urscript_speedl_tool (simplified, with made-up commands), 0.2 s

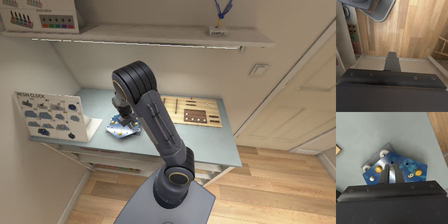R -238 617 419, 0 100 0, -64 0 -77, 13. L -386 435 -266, 0 100 1, -13 0 -99, 0. Base. Head -54 49. Camera 687, 0 75 66, 100 0 0

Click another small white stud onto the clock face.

right: speedl(in_tool([0.002, 0.001, 0.037, 0.03, -0.02, 0.00]), a=5)
right: rq_move(255)
left: speedl(in_tool([0.000, 0.000, 0.000, 0.00, 0.00, 0.00]), a=5)
left: rq_move(255)
set_base([0.000, 0.000, 0.00])
set_head([0.00, 0.00])
